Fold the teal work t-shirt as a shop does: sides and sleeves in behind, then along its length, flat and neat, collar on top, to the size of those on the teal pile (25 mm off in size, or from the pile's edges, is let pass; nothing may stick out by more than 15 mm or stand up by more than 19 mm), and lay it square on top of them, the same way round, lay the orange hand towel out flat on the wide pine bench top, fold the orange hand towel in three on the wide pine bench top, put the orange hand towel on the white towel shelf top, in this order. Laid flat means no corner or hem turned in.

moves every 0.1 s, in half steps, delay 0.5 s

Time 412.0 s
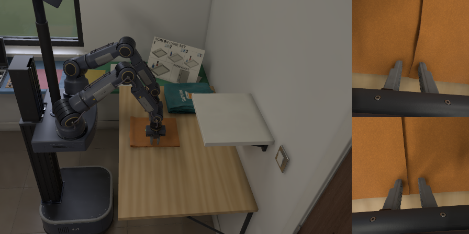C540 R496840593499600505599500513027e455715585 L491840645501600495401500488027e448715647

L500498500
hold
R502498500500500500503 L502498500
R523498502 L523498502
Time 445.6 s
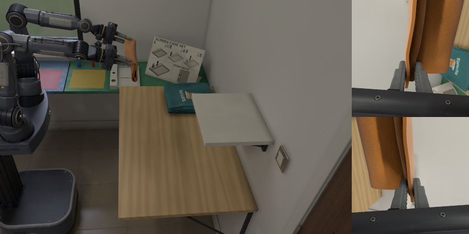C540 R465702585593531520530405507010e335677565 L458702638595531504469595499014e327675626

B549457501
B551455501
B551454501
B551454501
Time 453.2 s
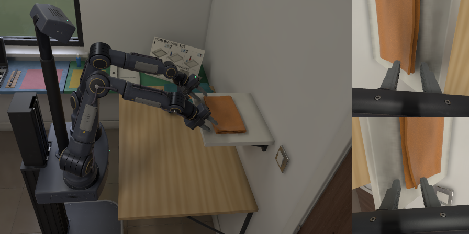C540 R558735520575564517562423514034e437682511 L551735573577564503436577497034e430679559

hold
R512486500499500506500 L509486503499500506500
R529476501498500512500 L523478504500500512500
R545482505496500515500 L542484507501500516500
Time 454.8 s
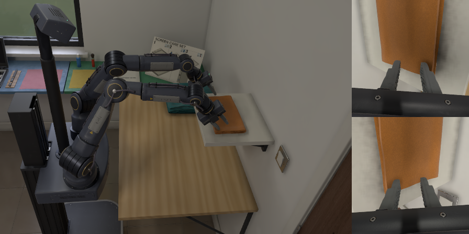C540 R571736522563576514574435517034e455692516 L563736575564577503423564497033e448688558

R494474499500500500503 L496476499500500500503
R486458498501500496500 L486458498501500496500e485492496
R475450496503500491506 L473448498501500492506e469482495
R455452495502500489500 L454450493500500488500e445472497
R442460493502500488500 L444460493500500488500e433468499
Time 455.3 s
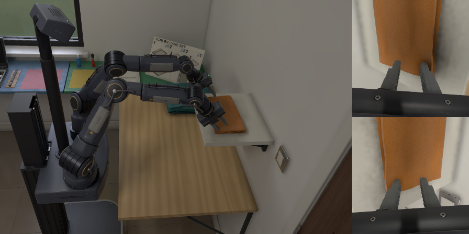C540 R571736522563576514574435517033e455692516 L563736575564577503423564497033e448688558

R459478495 L459478495501500492500
hold
R502502500
hold
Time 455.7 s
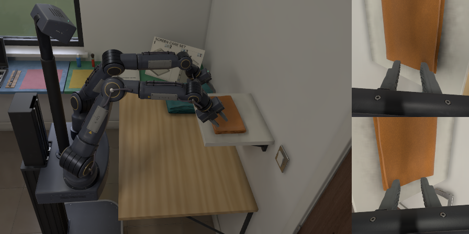C540 R567727521566574514572432516040e448687514 L559728575567574503426567497040e440684558

hold
hold
L496498499
hold
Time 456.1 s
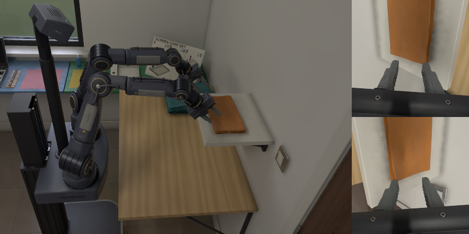C540 R561724520569571515569429516040e442685513 L553724574571571503429571497039e434681557

hold
hold
B493500500
B480500500
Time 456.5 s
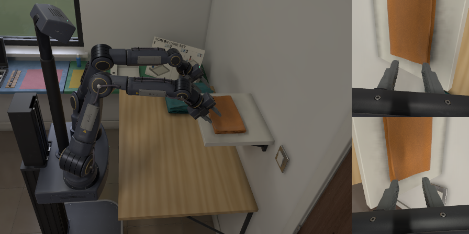C540 R561724520569571515569429516040e441684513 L553724574571571503429571497039e434681557

B466500500
B456500501
R496498499 B446500501
B442500501
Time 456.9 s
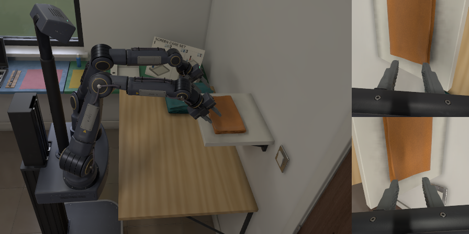C540 R561724521569571515569429516040e441684513 L553724574570571503429570497039e433681557

B439500501
B442500500
B446500500
B454500501
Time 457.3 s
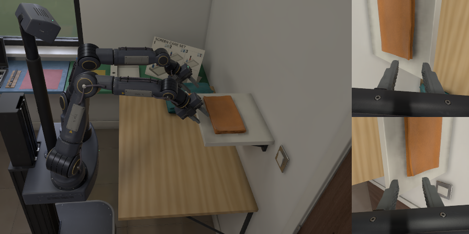C540 R541723518569571515569429516040e422684511 L533724571571571503429571497039e414681555

B465500501
B478500500
hold
hold
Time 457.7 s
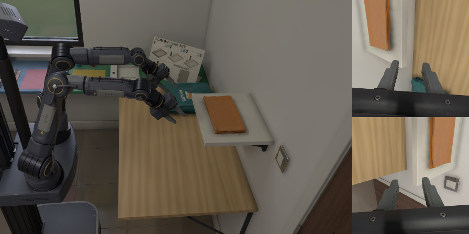C540 R516724515569571515569429516040e397685507 L508724568571571503429571497039e390681551

hold
hold
hold
hold
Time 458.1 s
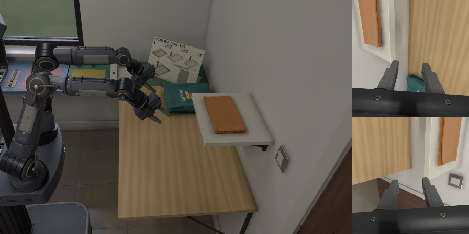C540 R505723513569570515569429516040e387685506 L497724567571571503430571497039e380681550

hold
R500500500 L500500500
hold
hold
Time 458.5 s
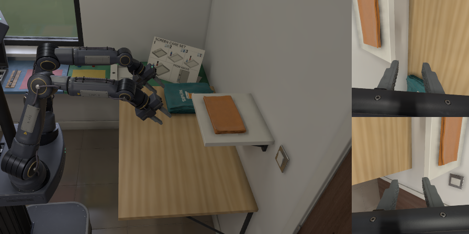C540 R506724514569571515569429516040e387685506 L498724567571571503429571497039e379681550

hold
hold
hold
hold
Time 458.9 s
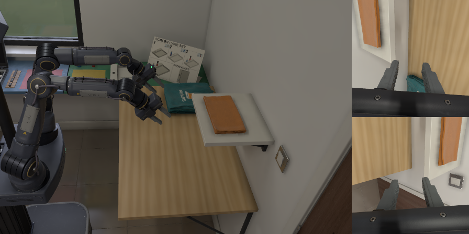C540 R507724514569571515569429516040e387685506 L498724567571571503429571497039e380681550

hold
hold
hold
hold
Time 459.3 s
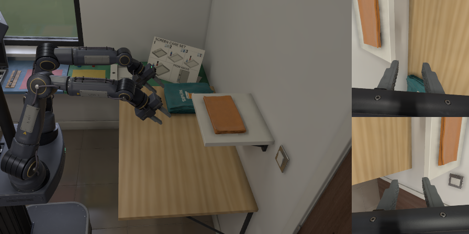C540 R507724514569571515569429516040e387685506 L498724567571571503429571497039e380681550

hold
hold
hold
hold
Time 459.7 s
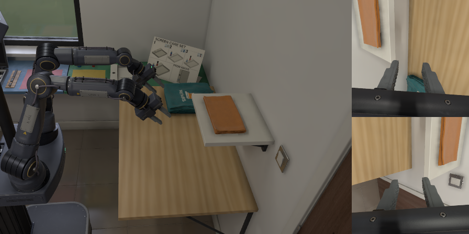C540 R507724514569571515569429516040e387685506 L498724567571571503429571497039e380681550

done
